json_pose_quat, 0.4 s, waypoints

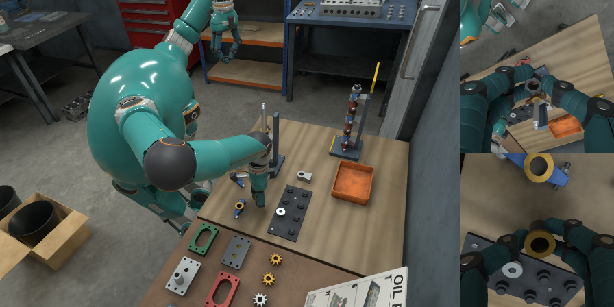R 394 -270 45, -1 1 -100, -17 99 2, 13, tips 0 -15 145, 12 15 146, -12 14 146. L 295 57 370, -2 0 -100, 76 65 -1, 7, tips 0 12 145, 12 -12 146, -12 -14 147. Base. Camera 431 -844 780, -14 72 -68, 99 9 -10
{"right": {"position": [0.394, -0.270, 0.045], "rotation": [0.007, 0.085, -0.996, -0.008], "gripper": 0.013, "thumb": [0.000, -0.015, 0.145], "index": [0.012, 0.015, 0.146], "middle": [-0.012, 0.014, 0.146]}, "left": {"position": [0.295, 0.057, 0.370], "rotation": [0.009, -0.419, -0.908, 0.002], "gripper": 0.007, "thumb": [0.000, 0.012, 0.145], "index": [0.012, -0.012, 0.146], "middle": [-0.012, -0.014, 0.147]}, "base": [0.000, 0.000, 0.000]}

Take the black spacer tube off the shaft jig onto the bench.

{"right": {"position": [0.394, -0.269, 0.022], "rotation": [0.004, 0.087, -0.996, -0.006], "gripper": 0.000, "thumb": [0.000, -0.003, 0.139], "index": [0.012, 0.003, 0.142], "middle": [-0.012, 0.005, 0.143]}, "left": {"position": [0.295, 0.057, 0.371], "gripper": 0.000, "thumb": [0.000, 0.005, 0.142], "index": [0.012, -0.007, 0.144], "middle": [-0.012, -0.008, 0.145]}}
